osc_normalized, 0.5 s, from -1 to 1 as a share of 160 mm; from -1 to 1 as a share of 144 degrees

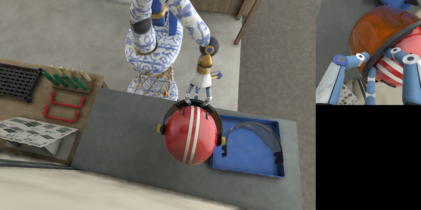R 413 339 247, 50 0 -86, 86 1 50, 39, tips 0 -7 144, 28 27 147, -28 26 147. Base. Camera 759 262 1012, -35 -11 -93, -20 98 -4

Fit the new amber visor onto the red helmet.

[0.051, -0.001, 0.016, 0.000, 0.000, 0.000, 0.35, 0.000, -0.115, 0.055, 0.028, 0.064, 0.004, -0.027, 0.061, 0.004, 0.000, 0.000, 0.000]
